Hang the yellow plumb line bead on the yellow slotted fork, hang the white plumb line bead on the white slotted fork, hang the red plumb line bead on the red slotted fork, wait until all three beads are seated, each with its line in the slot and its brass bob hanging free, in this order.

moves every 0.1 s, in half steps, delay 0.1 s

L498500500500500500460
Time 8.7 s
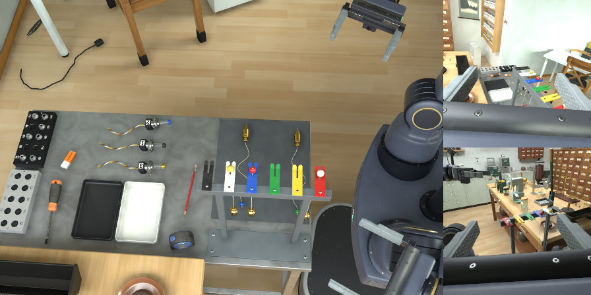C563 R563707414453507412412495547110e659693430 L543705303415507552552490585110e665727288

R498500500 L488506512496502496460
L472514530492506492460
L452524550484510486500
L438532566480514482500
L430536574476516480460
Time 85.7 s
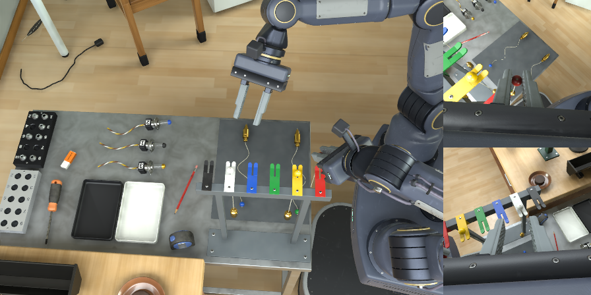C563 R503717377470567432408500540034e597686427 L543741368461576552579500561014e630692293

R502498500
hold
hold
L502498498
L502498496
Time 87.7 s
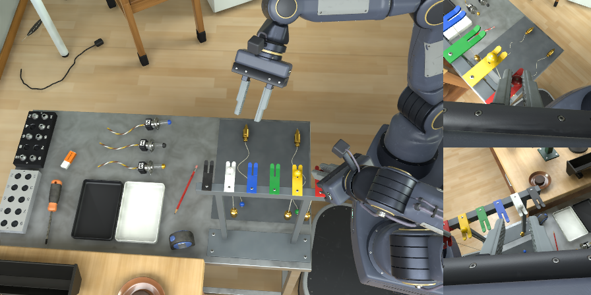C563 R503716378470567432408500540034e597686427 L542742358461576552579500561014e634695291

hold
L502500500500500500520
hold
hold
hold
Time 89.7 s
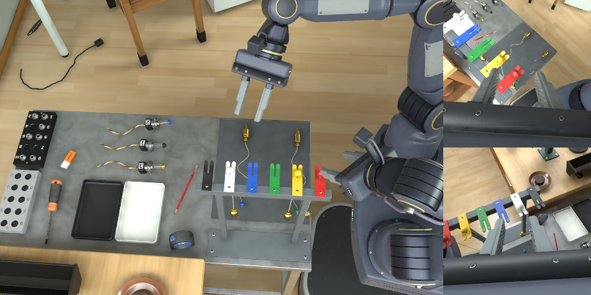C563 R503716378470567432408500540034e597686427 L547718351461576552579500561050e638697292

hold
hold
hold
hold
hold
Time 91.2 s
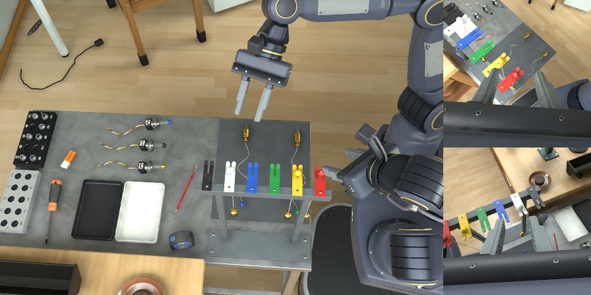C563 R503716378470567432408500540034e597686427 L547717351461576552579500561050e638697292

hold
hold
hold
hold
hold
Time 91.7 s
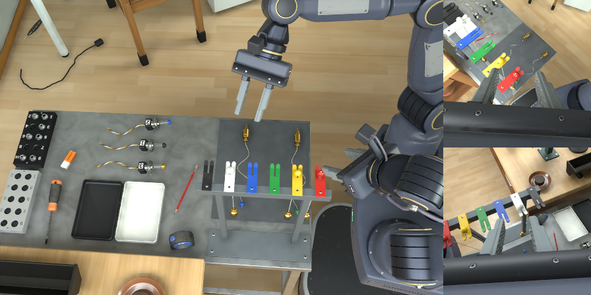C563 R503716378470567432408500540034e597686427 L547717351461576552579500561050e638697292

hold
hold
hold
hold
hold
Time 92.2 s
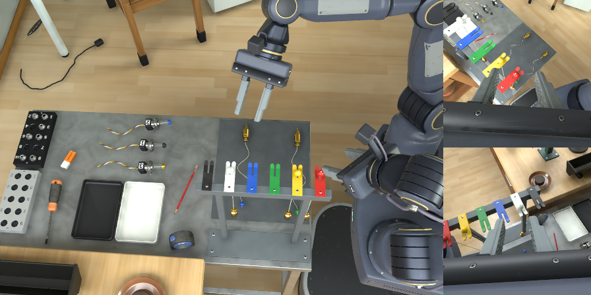C563 R503716378470567432408500540034e597686427 L547717351461576552579500561050e638697292

hold
hold
hold
hold
hold
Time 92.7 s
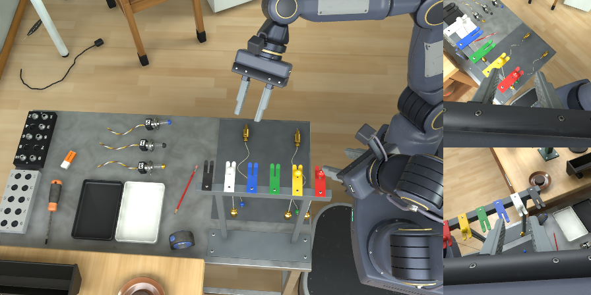C563 R503716378470567432408500540034e597686427 L547717351461576552579500561050e638697292

hold
hold
hold
hold
hold
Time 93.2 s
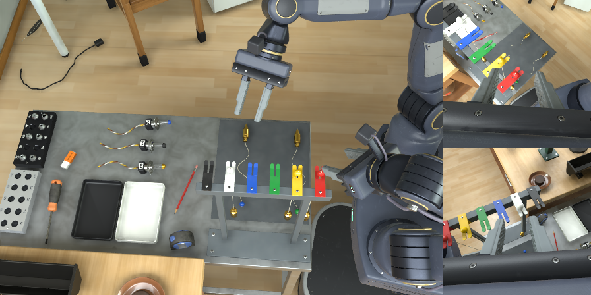C563 R503716378470567432408500540034e597686427 L547717351461576552579500561050e638697292

hold
hold
hold
hold
hold
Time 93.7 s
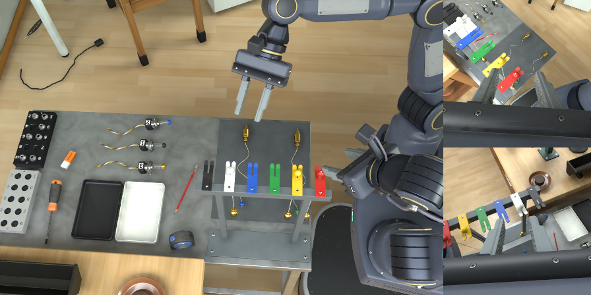C563 R503716378470567432408500540034e597686427 L547717351461576552579500561050e638697292

hold
hold
hold
hold
hold
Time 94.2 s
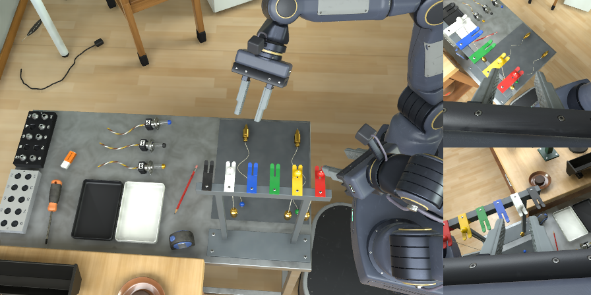C563 R503716378470567432408500540034e597686427 L547717351461576552579500561050e638697292

hold
hold
hold
hold
hold
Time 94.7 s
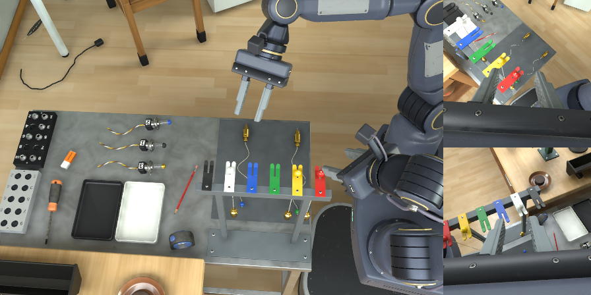C563 R503716378470567432408500540034e597686427 L547717351461576552579500561050e638697292

hold
hold
hold
hold
hold
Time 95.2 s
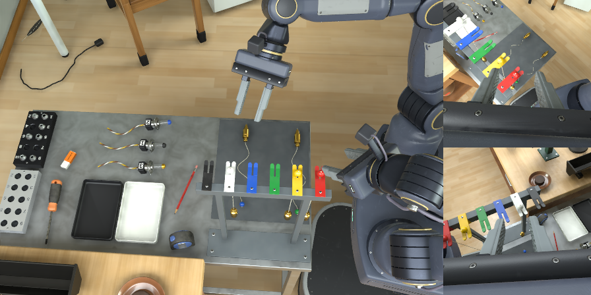C563 R503716378470567432408500540034e597686427 L547717351461576552579500561050e638697292

hold
hold
hold
hold
hold
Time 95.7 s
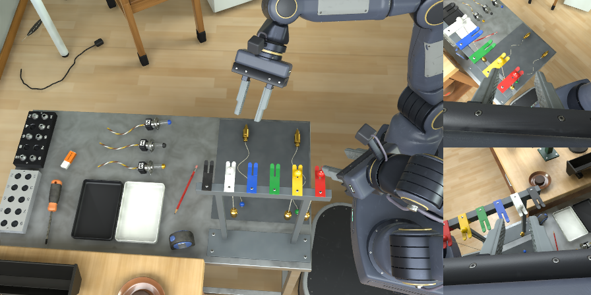C563 R503716378470567432408500540034e597686427 L547717351461576552579500561050e638697292

hold
hold
hold
hold
hold
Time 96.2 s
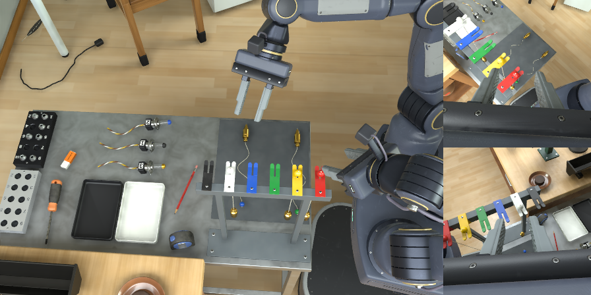C563 R503716378470567432408500540034e597686427 L547717351461576552579500561050e638697292

hold
hold
hold
hold
hold
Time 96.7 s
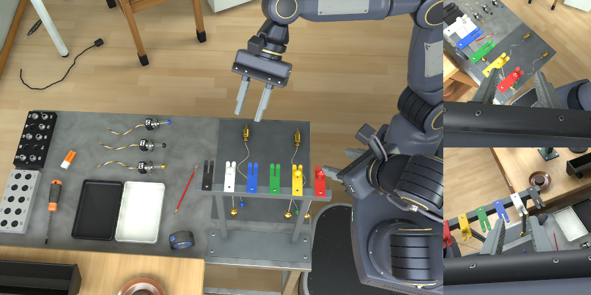C563 R503716378470567432408500540034e597686427 L547717351461576552579500561050e638697292

hold
hold
hold
hold
hold
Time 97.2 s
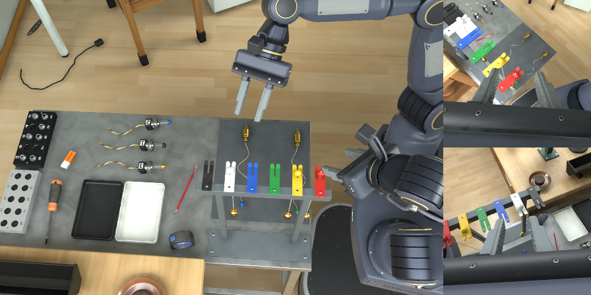C563 R503716378470567432408500540034e597686427 L547717351461576552579500561050e638697292

done
